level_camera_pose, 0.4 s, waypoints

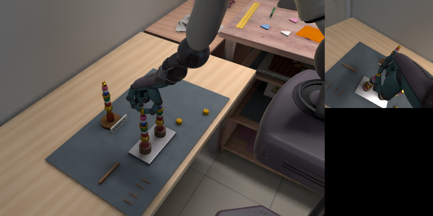R -60 563 580, -12 97 -22, -87 1 50, 3, tips 18 34 106, 18 59 108, 6 45 63, -10 43 56, -22 42 51. Base. Camera 1512, 0 68 73, 100 1 0
R485641395488597478413501550003t500500500i500500500m500500500r500500500l500500500 B500500500

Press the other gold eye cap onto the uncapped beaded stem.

R485643395488597478413501550001t500506498i501494497m500499500 B500501500
